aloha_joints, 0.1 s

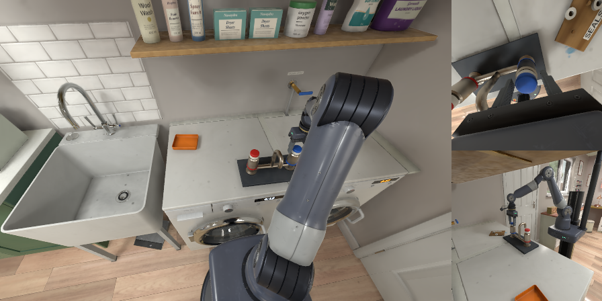R joints 33 40 78 0 63 -30, 475 -268 149, 0 0 -100, -5 -100 0, 58. Torso joints 548. Camera 19 139 722, 66 -11 -75, -17 -99 0
[0.575, 0.690, 1.358, 0.004, 1.092, -0.531, 0.53, 0.548]

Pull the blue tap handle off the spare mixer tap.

[0.575, 0.690, 1.357, 0.004, 1.094, -0.531, 0.27, 0.548]
